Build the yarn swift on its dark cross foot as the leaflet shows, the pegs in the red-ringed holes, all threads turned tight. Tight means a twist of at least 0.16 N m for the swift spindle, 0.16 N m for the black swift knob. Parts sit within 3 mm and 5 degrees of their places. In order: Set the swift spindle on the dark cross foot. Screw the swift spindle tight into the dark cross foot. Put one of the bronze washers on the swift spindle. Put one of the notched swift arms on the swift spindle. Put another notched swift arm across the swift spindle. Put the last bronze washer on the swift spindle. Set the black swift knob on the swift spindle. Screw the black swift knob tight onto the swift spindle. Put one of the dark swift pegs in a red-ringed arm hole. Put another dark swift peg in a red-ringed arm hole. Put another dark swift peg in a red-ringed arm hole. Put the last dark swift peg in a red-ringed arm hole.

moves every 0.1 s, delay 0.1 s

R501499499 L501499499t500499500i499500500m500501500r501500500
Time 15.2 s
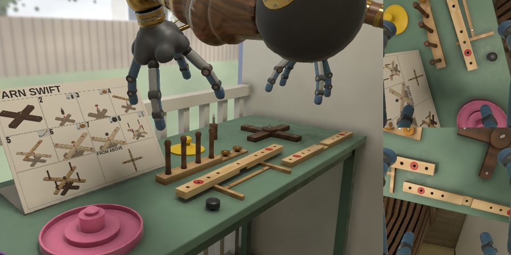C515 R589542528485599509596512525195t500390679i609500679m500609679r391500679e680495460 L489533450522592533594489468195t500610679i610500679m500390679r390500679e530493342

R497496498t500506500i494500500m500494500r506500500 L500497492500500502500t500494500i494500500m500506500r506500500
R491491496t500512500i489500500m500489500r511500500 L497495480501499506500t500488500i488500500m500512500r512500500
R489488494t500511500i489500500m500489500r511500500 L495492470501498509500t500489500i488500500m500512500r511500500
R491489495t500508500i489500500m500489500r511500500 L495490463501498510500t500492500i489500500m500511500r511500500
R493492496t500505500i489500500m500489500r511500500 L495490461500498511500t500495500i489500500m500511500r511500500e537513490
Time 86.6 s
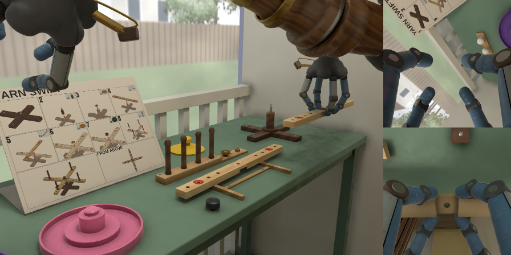C515 R612555538499600500600501499049t500466678i533498678m498535678r463501678e575496441 L434506378436558551554581475070t500545679i545500679m500455679r455500679e573500370

R477470531
R473482536i492505497m505491496
R471492538500499500500
R470497538
R468498539i492506497m505491497r509494497
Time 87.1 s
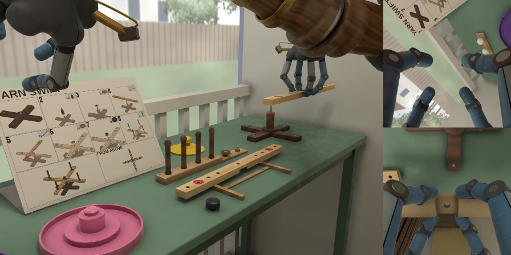C515 R597546557500600498600500499049t500466678i534498678m498535678r464501678e574495459 L434506378436558551554581475070t500545679i545500679m500455679r455500679e573500370

R468498540
R468499540
R471504538
R474509533502499500500
R483514520
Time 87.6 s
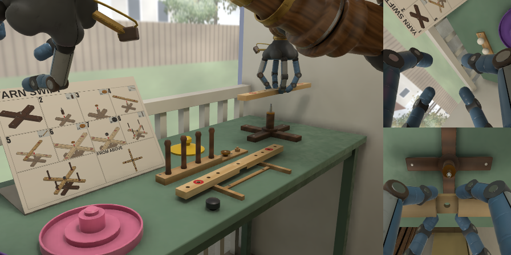C515 R582548579500600498600500500049t500466678i534499678m498535679r463501678e565484477 L434506378436558551554581475070t500545679i545500679m500455679r455500679e573500370

R493516507i492507497m506490496r509493496
R498511500
R499503499502500501500
hold
hold
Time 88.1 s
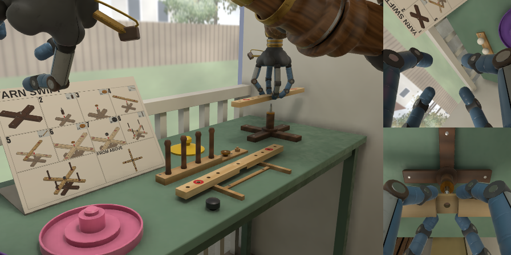C515 R580553581500600500600500500049t500466678i534499678m498535678r464501678e565484478 L434506378436558551554581475070t500545679i545500679m500455679r455500679e573500370

R500506499
R500513500501501501500
R500514499
R500512499
R500510499
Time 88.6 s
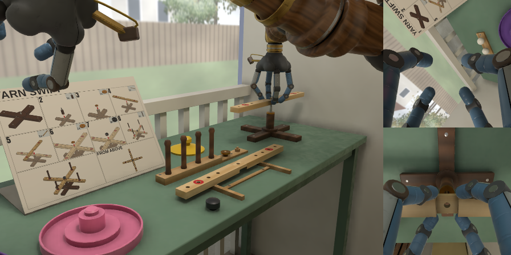C515 R579560581499600501600501499049t500466678i534499678m498535678r464501678e566485478 L434506378436558551554581475070t500545679i545500679m500455679r455500679e573500370

R500507498
R500504498
hold
hold
hold
R500503499
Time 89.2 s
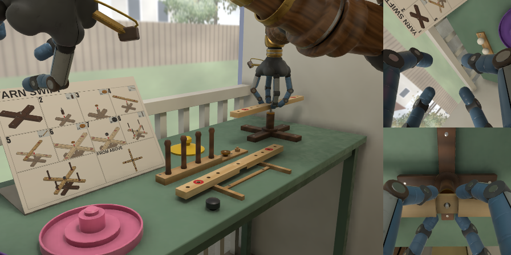C515 R579562581499600501600501499049t500466678i534499678m498535678r464501678e567486477 L434506378436558551554581475070t500545679i545500679m500455679r455500679e573500370

R500508499
R501510499
R501508499
R500504498
hold
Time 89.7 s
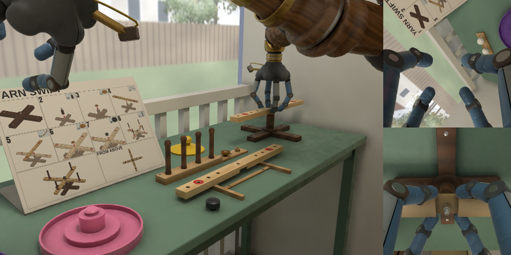C515 R579567581499600501600501499049t500466678i534499678m498535678r463501678e568486478 L434506378436558551554581475070t500545679i545500679m500455679r455500679e573500370

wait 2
R501499499t500503498i496503498m504495498r504497498
Rt500499500i499500500m500499500r501500500
Ri501500500m500501500r499500500
R500499499t500499500i502501500m500502500r498500500
Rt500498500i503501500m501503500r498499500
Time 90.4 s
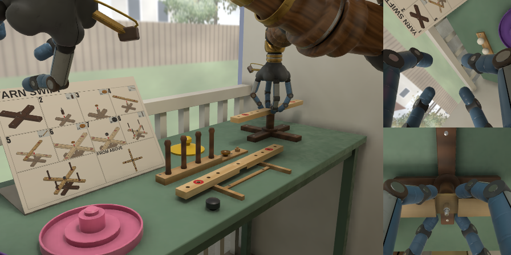C515 R579567581499600501600501499052t500464679i535498679m498536679r462502678e568486478 L434506378436558551554581475070t500545679i545500679m500455679r455500679e573500370

Rt500497500i503501500m501503500r497499500
Rt500490500i509501500m501509500r491498500
Rt500492500m501507500r491499500
Ri507501500m501505500r494499500
Rm501502500r499500500
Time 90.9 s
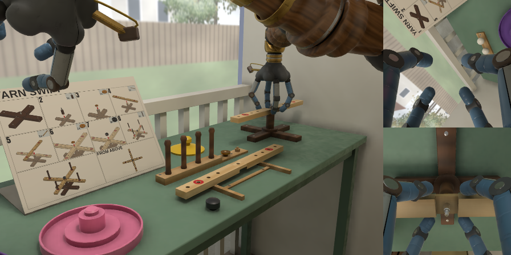C515 R579567581499600501600501499070t500455679i544499679m499545679r453500678e568486478 L434506378436558551554581475070t500545679i545500679m500455679r455500679e573500370

Rr502500500
hold
Rr501500501
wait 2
R500487499t500497500i503500500m500503500r497500500
R500475498500499500500
R498468494500495500500t500497500r498500500e492496497
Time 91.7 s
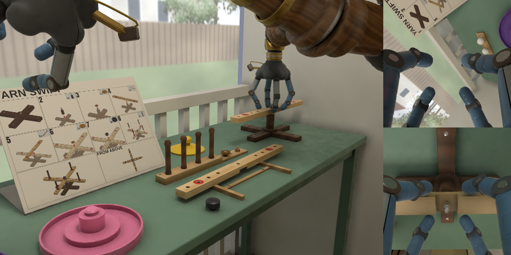C515 R579562581499600501600501500075t500453679i548500679m500547679r452500679e567486477 L434506378436558551554581475070t500545679i545500679m500455679r455500679e573500370

R497468490500491500500
R494479487500486499500
R493492484499482499500
R492499483499481500500
R493500484500481500500
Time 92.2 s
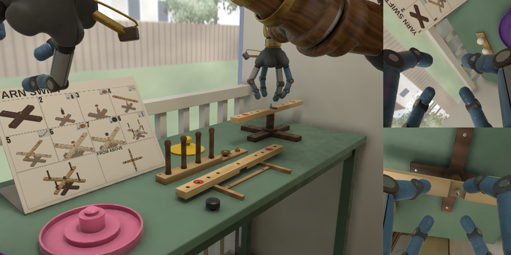C515 R576553574500600501596500527077t500451679i549500679m500548679r452500679e569489470 L434506378436558551554581475070t500545679i545500679m500455679r455500679e573499370

R493500483500482500500
R493499482499482500500
R492499483499481500500
R492499483500481501500
R493500483500482501500
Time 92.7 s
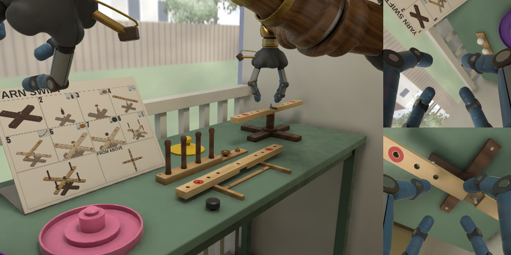C515 R571553566499600501581500559077t500451679i549500679m500548679r452500679e577495461 L434506378436558551554581475070t500545679i545500679m500455679r455500679e573499370

R493500483499482500500
R493500483499482500500
R492499484500482500500
R493499484500481500500
R493499483499481500500
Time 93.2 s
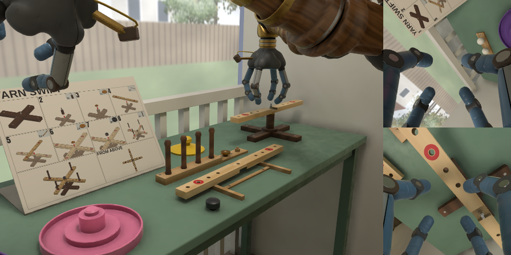C515 R567553557500600501555499584077t500451679i549500679m500548679r452500679e586500455 L434506378436558551554581475070t500545679i545500679m500455679r455500679e573499370

R493500483499482501500
R493500483500482501500
R493499483500481500500
R492499483499481500500
R493500484499482500500
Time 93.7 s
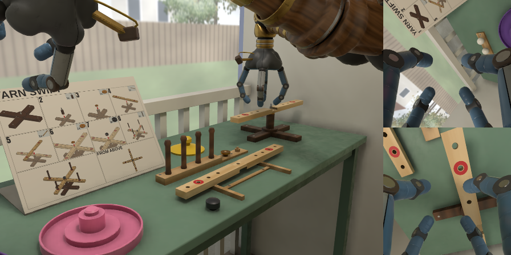C515 R562553548500600501522499598077t500451679i549500679m500548679r452500679e597503451 L434506378436558551554581475070t500545679i545500679m500455679r455500679e573499370

R493500484500482501500
R493499483500482501500
R493499483500481500500
R493499483499481500500
R492500483499482500500
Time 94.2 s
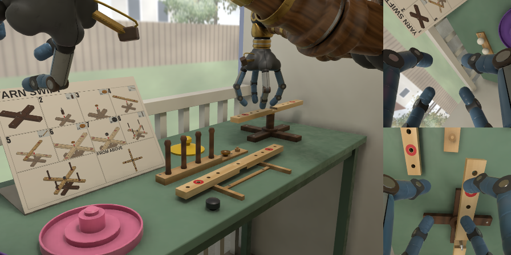C515 R558553540500600501486499599077t500451679i549500679m500548679r452500679e608505450 L434506378436558551554581475070t500545679i545500679m500455679r455500679e573499370

R492500484500482500500
R493499484500482501500
R493499483499481501500
R493499483499481500500
R493499483500482500500
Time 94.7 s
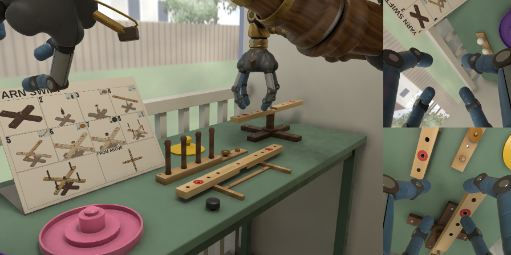C515 R553553531499600501452499588077t500451679i549500679m500548679r452500679e615505449 L434506378436558551554581475070t500545679i545500679m500455679r455500679e573499370

R492499483500482500500
R493500483500482500500
R493500485500483500500
R496499491499489500500
R499499496
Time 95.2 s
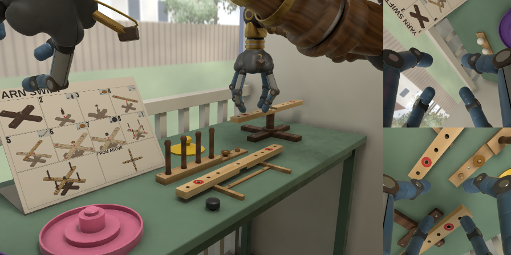C515 R549553524499600501428499569077t500451679i549500679m500548679r452500679e620505449 L434506378436558551554581475070t500545679i545500679m500455679r455500679e573499370

hold
hold
R498499493500492501500e507500503
R494499486500484500500
R493499483501481500500
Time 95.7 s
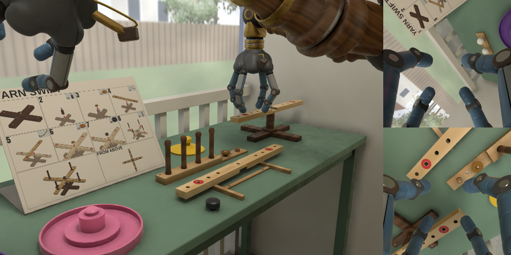C515 R548553521499600500420499560077t500451679i549500679m500548679r452500679e622505450 L434506378436558551554581475070t500545679i545500679m500455679r455500679e573500370

R493500483501482500500
R492500483500482500500
R492499483499481500500
R493499483499481500500
R493499484500482500500
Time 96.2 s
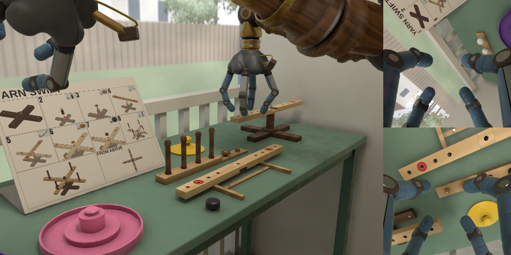C515 R543554512499600500404499528077t500451679i549500679m500548679r452500679e626505451 L434506378436558551554581475070t500545679i545500679m500455679r455500679e573500370

R493499484500482500500
R492500483500481500500
R492500483500481500500
R493499483500482501500e504499505
R493499483500482501500e504499505
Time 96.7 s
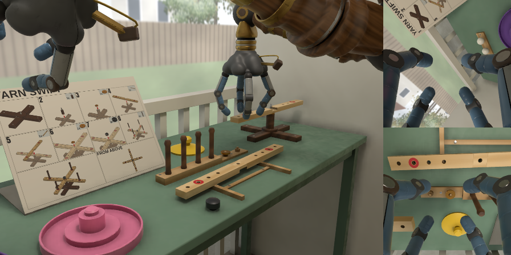C515 R539554503499600500400499493077t500451679i549500679m500548679r452500679e628505453 L434506378436558551554581475070t500545679i545500679m500455679r455500679e573500370

R493499484500481500500e500500503
R493499484500482500500e498500502
R493500483500482500500e498500502
R493500483500482500500e498500502
R492499483500481500500e497500501
